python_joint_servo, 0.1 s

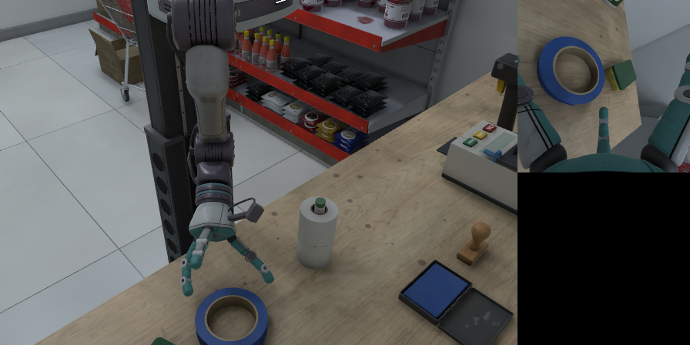R joints 40 100 89 -70 69, 427 -309 71, 67 -56 -48, -47 -83 32, 119, tips 0 -94 106, 81 47 107, -43 25 123. Torso joints 941. Camera 804 -549 627, -59 53 -61, 66 75 0
arm.servo_j([0.701, 1.750, 1.554, -1.228, 1.201])
arm.gripper.move(0.119)
arm.move_thumb(0.000, -0.094, 0.106)
arm.move_index(0.081, 0.047, 0.107)
arm.move_middle(-0.043, 0.025, 0.123)
torso.move(0.941)

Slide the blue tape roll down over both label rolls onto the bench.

arm.servo_j([0.698, 1.840, 1.352, -1.142, 1.198])
